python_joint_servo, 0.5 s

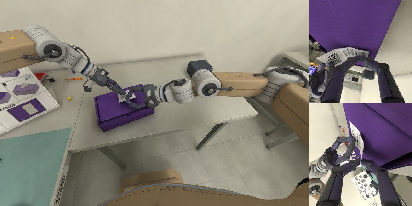R joints 79 30 -90 111 -20 -18 -68, 436 51 910, 35 83 -44, -60 -16 -79, 0, tips 0 -6 145, 0 6 146. L joints 104 21 -109 68 -46 38 -9, 508 83 891, -1 -60 -80, 95 25 -20, 0, tips 0 5 145, 0 -5 147. Torso joints 410. Base. Head -9 50. Camera 106 -11 1273, 63 -10 -77, -15 -99 0
right.servo_j([1.374, 0.517, -1.577, 1.932, -0.356, -0.322, -1.192])
right.gripper.move(0.000)
right.move_thumb(0.000, -0.006, 0.145)
right.move_index(0.000, 0.006, 0.146)
left.servo_j([1.808, 0.362, -1.908, 1.181, -0.808, 0.661, -0.165])
left.gripper.move(0.000)
left.move_thumb(0.000, 0.005, 0.145)
left.move_index(0.000, -0.005, 0.147)
torso.move(0.410)
base.move(0.000, 0.000, 0.000)
head.move(-0.150, 0.881)

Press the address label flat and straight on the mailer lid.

right.servo_j([1.393, 0.509, -1.567, 1.916, -0.375, -0.308, -1.174])
right.gripper.move(0.014)
right.move_thumb(0.000, -0.017, 0.145)
right.move_index(0.000, 0.018, 0.146)
left.servo_j([1.801, 0.358, -1.911, 1.178, -0.807, 0.659, -0.165])
left.move_thumb(0.000, -0.008, 0.138)
left.move_index(0.000, 0.018, 0.135)
head.move(-0.148, 0.880)
